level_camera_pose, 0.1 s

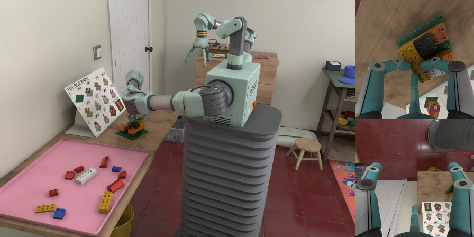R 145 445 1749, 0 100 0, -70 0 -71, 142, tips 0 -82 147, 71 41 147, -71 41 147. L -210 711 1490, 0 100 0, -53 0 -85, 23, tips 0 23 132, 15 -9 132, -15 -9 132. Base. Camera 777, 1 42 91, 100 -3 0
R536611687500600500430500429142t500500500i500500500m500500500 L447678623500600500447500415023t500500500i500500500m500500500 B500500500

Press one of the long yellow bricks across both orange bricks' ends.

L448682622501600500447500415008t500490495i487508491m512508491
